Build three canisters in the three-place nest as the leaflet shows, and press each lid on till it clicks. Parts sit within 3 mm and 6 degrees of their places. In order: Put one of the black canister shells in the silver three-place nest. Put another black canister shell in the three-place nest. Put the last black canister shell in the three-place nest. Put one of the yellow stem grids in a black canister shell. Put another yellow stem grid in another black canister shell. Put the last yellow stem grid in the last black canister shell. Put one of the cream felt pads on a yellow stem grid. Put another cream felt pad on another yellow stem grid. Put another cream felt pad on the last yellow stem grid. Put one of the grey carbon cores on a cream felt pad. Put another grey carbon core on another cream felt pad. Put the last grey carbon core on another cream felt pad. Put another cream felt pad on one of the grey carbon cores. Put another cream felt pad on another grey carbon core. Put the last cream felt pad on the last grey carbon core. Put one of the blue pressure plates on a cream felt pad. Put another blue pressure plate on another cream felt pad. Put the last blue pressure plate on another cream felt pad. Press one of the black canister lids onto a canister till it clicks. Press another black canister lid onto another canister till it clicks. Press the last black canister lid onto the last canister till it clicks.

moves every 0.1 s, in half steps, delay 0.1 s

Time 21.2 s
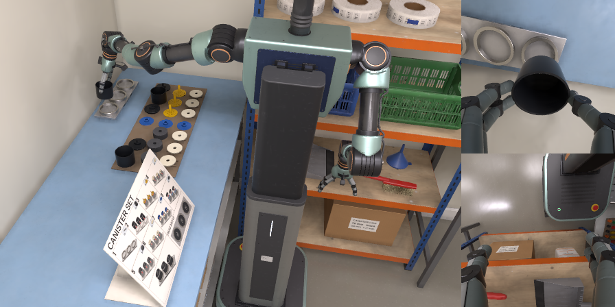C542 R628836569500600501401500517126t500425646i512574647m488574647e618733503 L368771665469595501497500400070t500548645i512460646m488461647e436700603

R501538499e499540499 L503534497e500540500
R501538499e499540499 L501534499e500540503
R501538499e499540499 L501534499e500540503
R501540499e500542500 L503536497e501540501
R501534499e500538497 L503532497e499538499
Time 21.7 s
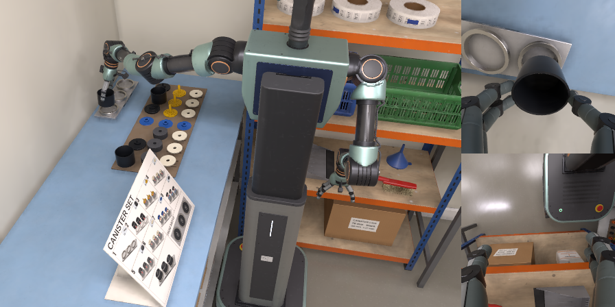C542 R628846569500600501401500517126t500425646i512574647m488574647e618744503 L368782665469595501497500400070t500548645i512460646m488461647e436711603

R501522499e500532494 L503518497e496530496
Re500516494 Le497516497
hold
hold
hold
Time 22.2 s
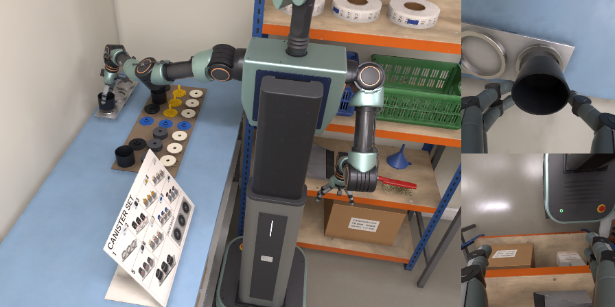C542 R628850569500600500401500517126t500425646i512574647m488574647e618750502 L368785665469595501497500400070t500548645i512460646m488461647e435717602

hold
L504498499503500503500
L507500499503500506500
L509500497504500507500
L507500499506500506500
L504504499
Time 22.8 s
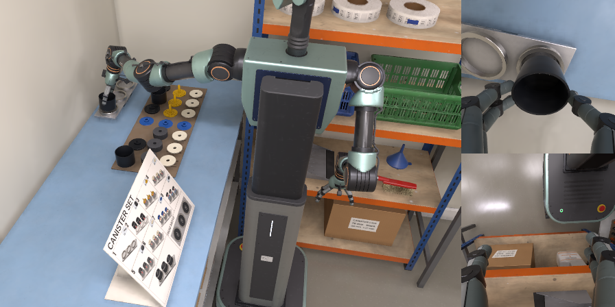C542 R628850569500600500401500517126t500425646i512574647m488574647e618750502 L369786665466594503497502400070t500548645i512460646m488461647e433717598

L504508499
R501500499 L506508500499500499500
L506502500499500496500
L496504499500500492500
L492510497500500486500
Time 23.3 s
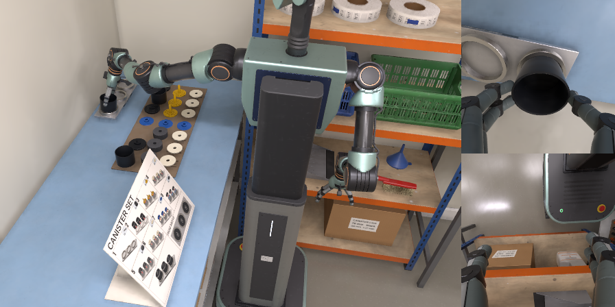C542 R628850569500600501401500517126t500425646i512574647m488574647e618750502 L369788665465594504497503400070t500548645i512460646m488461647e434718598

L496514499500500486500
L499514499t500496500i500503500m500503500
L499510499500500497500t500499500i500501500m500501500
Lt500501500i500499500m500498500
Lt500502500i500498500m500496500
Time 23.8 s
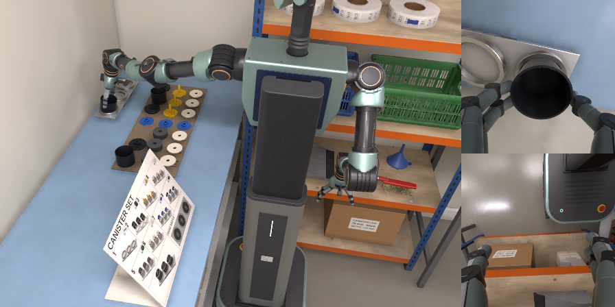C542 R628850569500600501401500517126t500425646i512574647m488574647e618750502 L368791665474596504497503400069t500548645i512460646m488463647e438717607

Lt500503500i500496500m500495500
Lt500504500i500495500m500494500
Lt500506500i500491500m500489500
Lt500502500
hold
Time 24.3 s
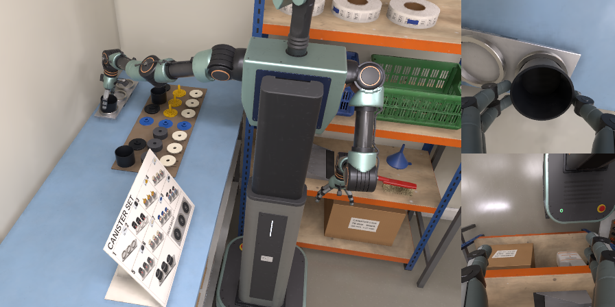C542 R628850569500600501401500517126t500425646i512574647m488574647e618750502 L368791665474597504498503400078t500552645i512456646m488457647e438717607

Lt500498500
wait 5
Lt500495500i500505500m500504500
Lt500494500m500505500
Li500505500m500505500
Lt500502500i500505500m500505500
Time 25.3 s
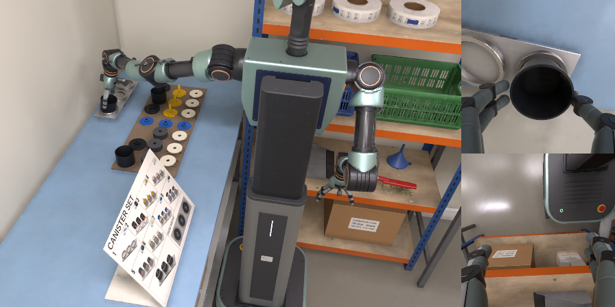C542 R628850569500600501401500517126t500425646i512574647m488574647e618750502 L368791665474597504498503400078t500548645i512453646m488453647e438717607

Li500505500m500505500
Li500505500m500505500
Li500505500m500505500
Li500505500m500505500
Li500505500m500505500
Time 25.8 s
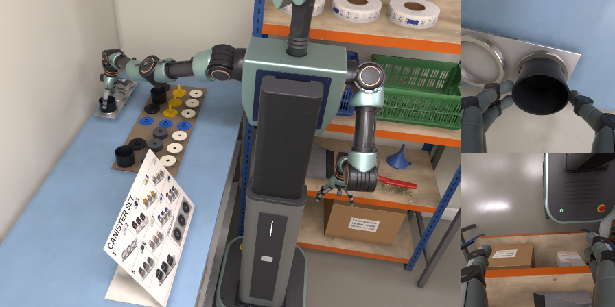C542 R628850569500600501401500517126t500425646i512574647m488574647e618750502 L368791665474597504498503400074t500551645i512460646m488459647e438717607

Li500501500m500505500
Li500499500m500505500
Lt500495500i500502500m500501500
Lt500493500i500504500m500503500
L503494497t500493500
L503490497i500505500m500505499
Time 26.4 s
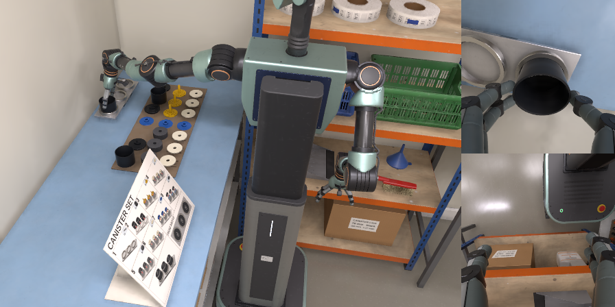C542 R628850569500600500401500517126t500425646i512574647m488574647e618750502 L368791665474597504498503400071t500549645i512461647m488462647e438717607

L506490497
L510494499
L509500497
L506504497t500496500i500503500m500503500
Lt500499500i500501500m500501500
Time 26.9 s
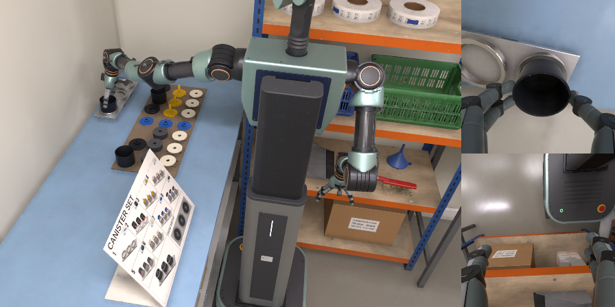C542 R628850569500600501401500517126t500425646i512574647m488574647e618750502 L369790665474596504498503400070t500549645i512461647m488462646e437718605

Lt500501500i500499500m500499500
Lt500502500i500498500m500498500
Lt500504500i500497500m500497500
Lt500505500i500495500m500496500
Lt500506500i500490500m500488500
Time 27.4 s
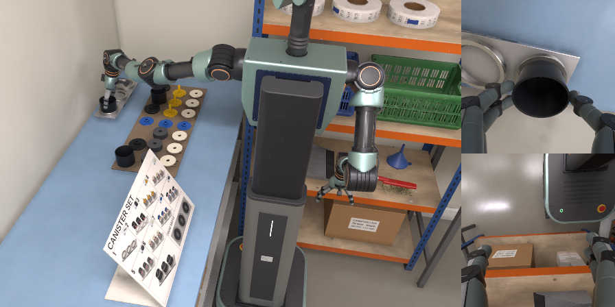C542 R628850569500600501401500517126t500425646i512574647m488574647e618750502 L369791665474597504498503400074t500551645i512459647m488460646e437718605

Lt500502500i500491500m500490500
Lt500498500
hold
hold
hold
hold
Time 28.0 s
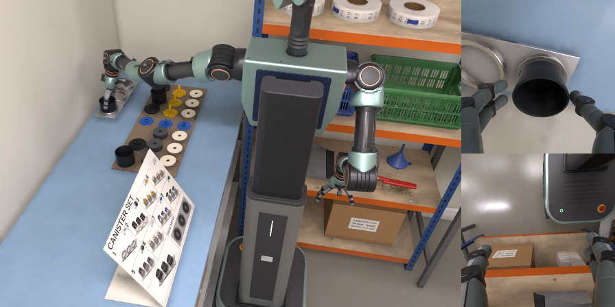C542 R628850569500600501401500517126t500425646i512574647m488574647e618750502 L369791665474597504498503400086t500553645i512450647m488449646e437718605

hold
hold
L503496497
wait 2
L501496499
L501494499
L503482497
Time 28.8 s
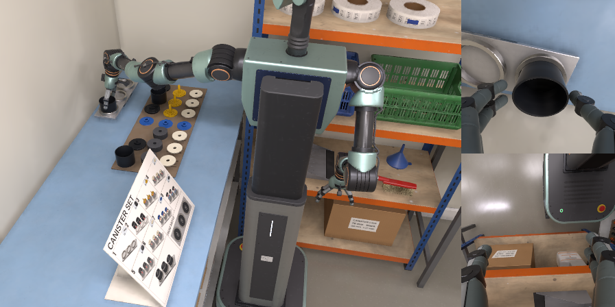C542 R628850569500600501401500517126t500425646i512574647m488574647e618750502 L369791665474597504498503400086t500553645i512450647m488449646e437718605

L504468496
L516460496500492500500
L528462495500480497500
L543472492499472496500
L551482492500466494500
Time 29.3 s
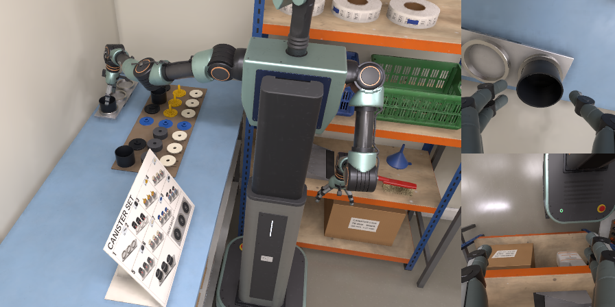C542 R628850569500600501401500517126t500425646i512574647m488574647e618750502 L372784664474597502504503400086t500553645i512450647m488449646e433716599

L555488491500464494500
L555490491500464494500
L554492489500464494500
L554494489500464494500
L554494489501464496500
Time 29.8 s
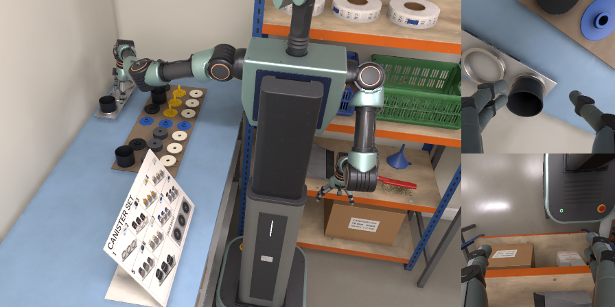C542 R628850569500600501401500517126t500425646i512574647m488574647e618750502 L386781663479598495535502406086t500553645i512450647m488449646e430713594

L554492489501464496500
L554494489503464494500
L552494491503464494500
L552496491503464494500
L552496491503464494500
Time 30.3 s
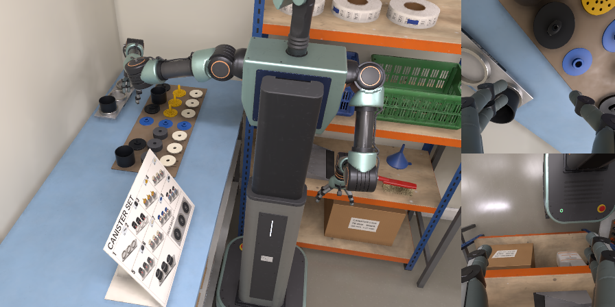C542 R628850569500600501401500517126t500425646i512574647m488574647e618750502 L400781660485598491564502423086t500553645i512450647m488449646e427709590

L552496491503464494500
L552494491503464494500
L550496491503468497500
L541496494503472497500
L524496496
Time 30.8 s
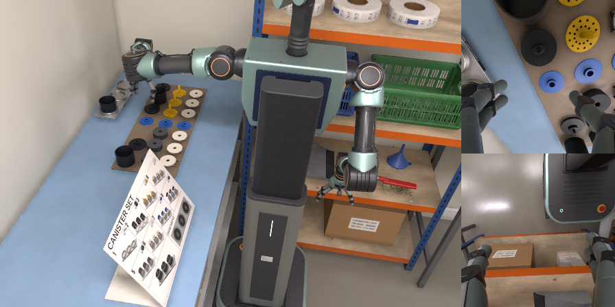C542 R628850569500600501401500517126t500425646i512574647m488574647e618750502 L413780658492599490585501447086t500553645i512449647m488449646e425700588

L509498497500494497500
hold
L501498499500500500500
hold
hold
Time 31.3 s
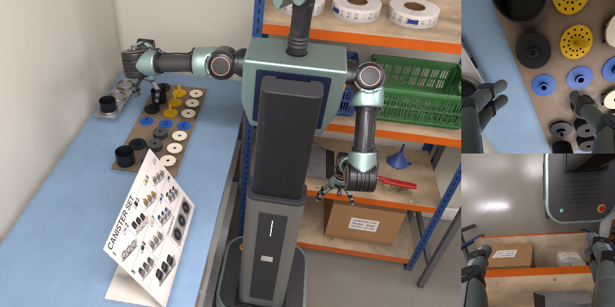C542 R628850569500600501401500517126t500425646i512574647m488574647e618750502 L416780658494599490589500454086t500553645i512449647m488449646e425698588

hold
B494500500
B484500500
B472500500
B461499500
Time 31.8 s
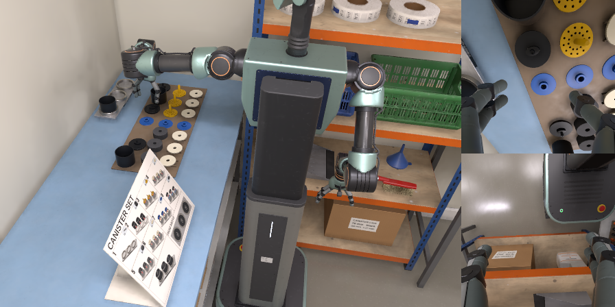C542 R628850567500600500401500517126t500425646i512574647m488574647e617750500 L416781657494599489589500454086t500553645i512449647m488449646e424698586

B451499500
B444499501
B437499501
B435499500
B434499500
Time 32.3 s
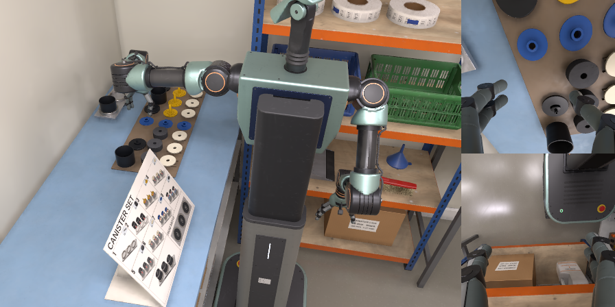C542 R623850540500600500401500517126t500425646i512574647m488574647e613750473 L412780629494599489589501454086t500553645i512449647m488449646e420698559

B432499500
B434499500
B439499500
B444499501
B453500501
